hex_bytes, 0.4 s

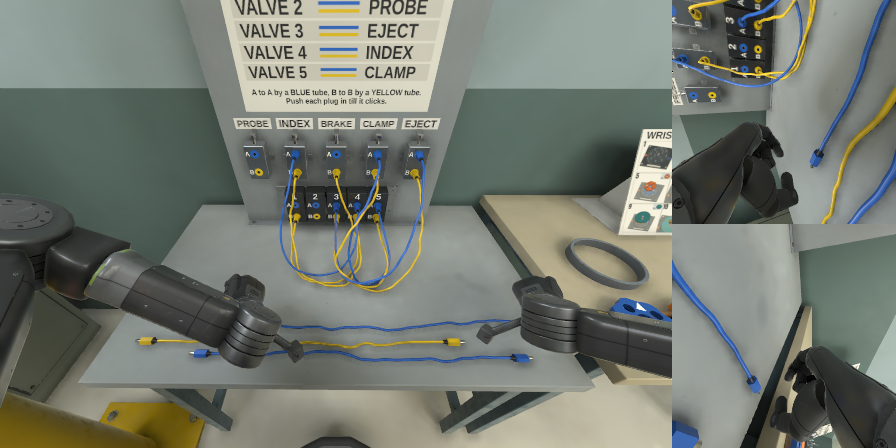R 463 507 280, 72 70 -3, 5 0 100, 13, tips 17 28 106, 17 67 108, 6 44 74, -10 40 66, -22 39 59. L -231 501 288, -70 70 13, -19 0 -98, 13, tips 17 -27 106, 17 -67 108, 6 -44 74, -10 -40 66, -22 -39 60. Base. Head 0 38. Camera 562, 0 66 75, 100 0 0

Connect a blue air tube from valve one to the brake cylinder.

8527FF85081B803824DE280080080080080080080080080080080080080080080085B7FF8607C67F67D2DBA800800800800800800800800800800800800800800800800800800800800
